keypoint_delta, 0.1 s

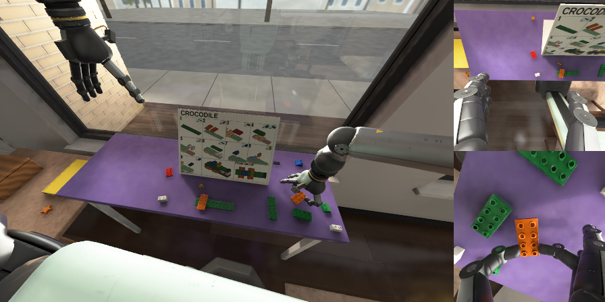R 308 585 288, 0 100 0, -49 0 87, 25, tips 0 -23 129, 23 90 139, 0 20 131, -23 89 139. L -311 201 397, 0 100 0, 98 0 -21, 126, tips 0 76 145, 23 -74 147, 0 -74 147, -23 -74 147. Base. Camera 610, 0 73 68, 100 0 0

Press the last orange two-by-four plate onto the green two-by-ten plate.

R500498500493499512508499486t500506498i500496503m500491496r500494503 L500500500 B500500500
